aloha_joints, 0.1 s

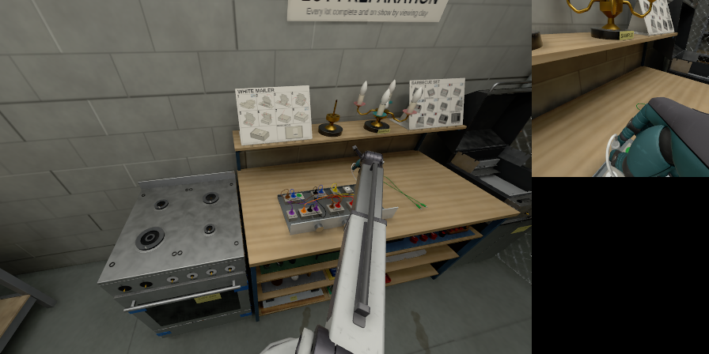R joints 39 94 245 3 -46 44, 762 -526 222, 53 17 -83, 30 -95 0, 0, tips 15 45 122, 16 65 123, 7 33 72, -8 29 64, -17 31 57. Torso joints 692. Base. Camera 38 149 826, 77 -18 -61, -23 -97 0
[0.684, 1.637, 0.245, 0.055, -0.794, 0.761, 0.00, 0.015, 0.045, 0.122, 0.016, 0.065, 0.123, 0.007, 0.033, 0.072, -0.008, 0.029, 0.064, -0.017, 0.031, 0.057, 0.692, 0.000, 0.000, 0.000]

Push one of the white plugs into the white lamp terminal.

[0.705, 1.565, 0.260, 0.086, -0.722, 0.719, 0.00, 0.017, 0.062, 0.114, 0.018, 0.049, 0.119, 0.007, 0.032, 0.071, -0.009, 0.029, 0.064, -0.016, 0.031, 0.058, 0.692, 0.000, 0.000, 0.000]
